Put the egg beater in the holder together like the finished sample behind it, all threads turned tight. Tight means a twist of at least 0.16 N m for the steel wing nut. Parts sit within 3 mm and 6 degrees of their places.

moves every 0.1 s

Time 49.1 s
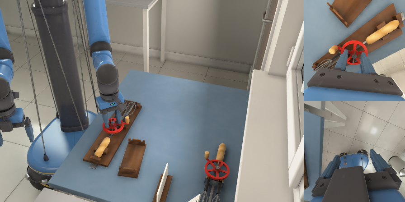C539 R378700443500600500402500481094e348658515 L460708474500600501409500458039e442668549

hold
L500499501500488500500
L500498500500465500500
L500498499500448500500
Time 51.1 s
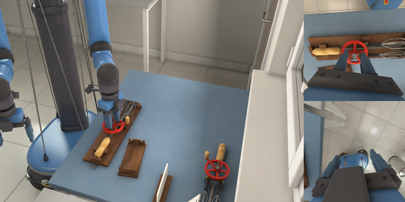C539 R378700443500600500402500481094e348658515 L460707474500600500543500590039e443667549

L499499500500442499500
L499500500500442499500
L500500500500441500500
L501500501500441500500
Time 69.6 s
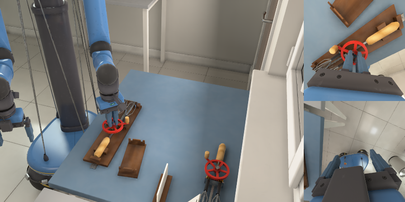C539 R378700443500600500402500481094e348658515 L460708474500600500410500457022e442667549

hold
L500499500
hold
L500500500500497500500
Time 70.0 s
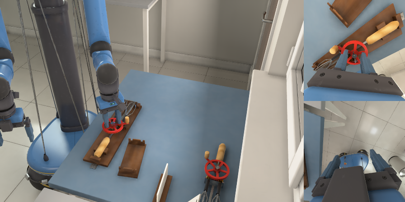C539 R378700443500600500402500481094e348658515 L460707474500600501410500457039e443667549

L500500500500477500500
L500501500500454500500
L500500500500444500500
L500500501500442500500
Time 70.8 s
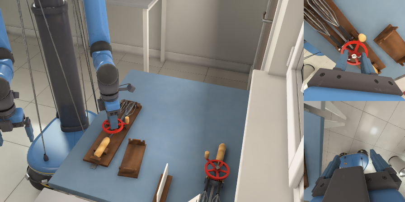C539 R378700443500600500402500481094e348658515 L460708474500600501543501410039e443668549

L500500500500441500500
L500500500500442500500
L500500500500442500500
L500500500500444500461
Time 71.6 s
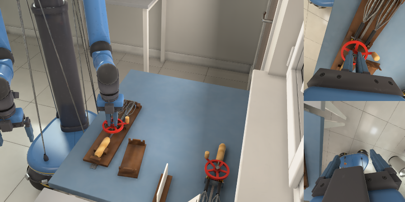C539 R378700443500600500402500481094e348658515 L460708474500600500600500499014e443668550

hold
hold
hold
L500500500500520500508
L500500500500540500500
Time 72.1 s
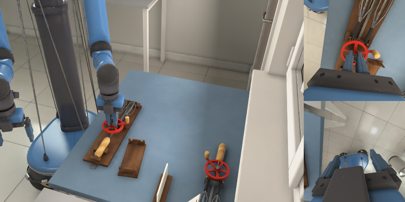C539 R378700443500600500402500481094e348658515 L460708474500600500597500477014e443668550

L500500500500546500500
L500500500500546500500
L500500500500547500500
L500500500500547500500
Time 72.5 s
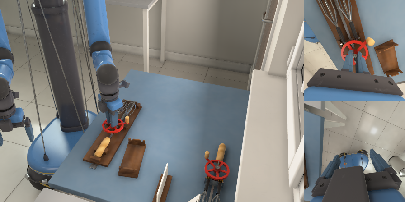C539 R378700443500600500402500481094e348658515 L460708474500600501559500419014e443668549

L500500500500546500500
L500500500500546500500
L500500500500542500500
L500500500500538500500
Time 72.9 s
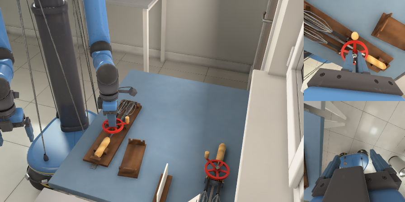C539 R378700443500600500402500481094e349658515 L460708474500600501497501400015e442668549

L500500500500537500500
L500500500500534501500
L500500499500521501500
L501500499500509500508
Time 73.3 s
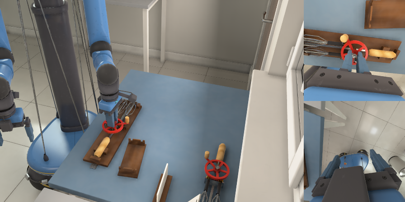C539 R378700443500600500402500481094e349658515 L460708474500600501462501408018e443667549

hold
hold
L500500499500503500508
hold
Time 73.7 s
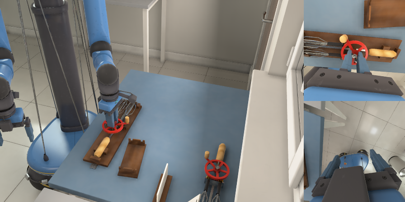C539 R378700443500600500402500481094e348658515 L460708474500600501459501409019e443667549

hold
L500500499499501500523
hold
hold
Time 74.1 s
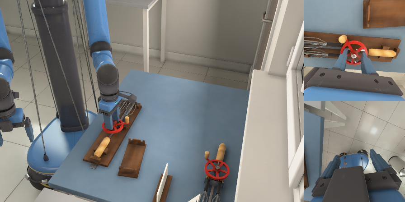C539 R378700443500600500402500481094e348658515 L460708474500600500459500409042e443668549

hold
L500495500497500499500
L500486499492500498500
L499477503489500497500
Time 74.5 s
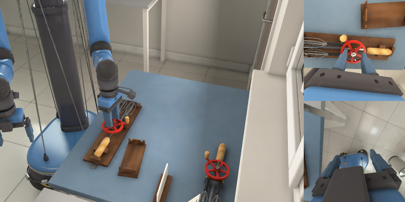C539 R378700443500600500402500481094e349658515 L460704474502600492458494409042e442668552

L497469511491500498500
L495471522493500498500
L493481532494500498500
L492491533495500499500
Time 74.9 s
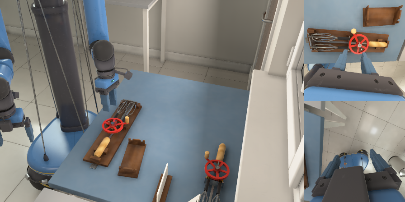C539 R378700443500600500402500481094e348658515 L458693484505598481458485411042e439672563

L494495525497500500500
L497497515
L499500506500500500500
hold
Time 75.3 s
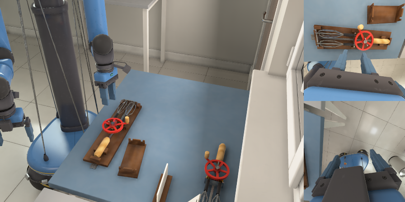C539 R378700443500600500402500481094e348658515 L456692490505598479458483411042e438673571

hold
L500499500
hold
hold
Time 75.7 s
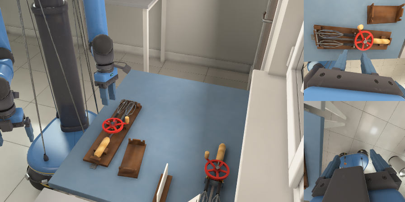C539 R378700443500600500402500481094e349658515 L456692490505598479458483411042e438673570

hold
hold
hold
hold
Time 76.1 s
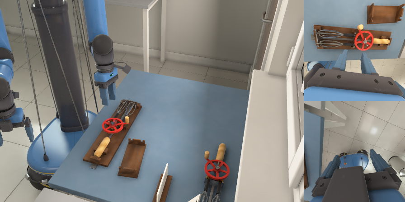C539 R378700443500600500402500481094e348658515 L456692490505598479458483411042e438673570

hold
hold
hold
hold
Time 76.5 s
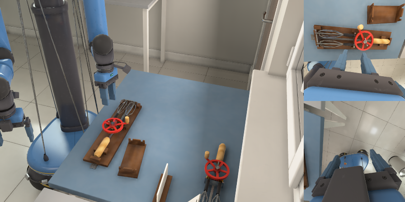C539 R378700443500600500402500481094e348658515 L456692490505598479458483411042e438673570

done
